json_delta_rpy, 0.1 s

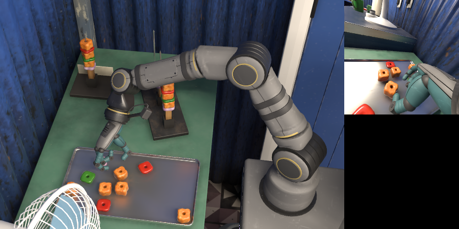R 506 40 816, -30 29 -91, 70 71 0, 24, tips 13 14 91, 13 64 92, 6 37 62. Base. Camera 260 753 1814, 10 -67 -74, -99 -14 0

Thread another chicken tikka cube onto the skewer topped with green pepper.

{"arm": {"position": {"x": -2.6, "y": 1.6, "z": -5.9}}}
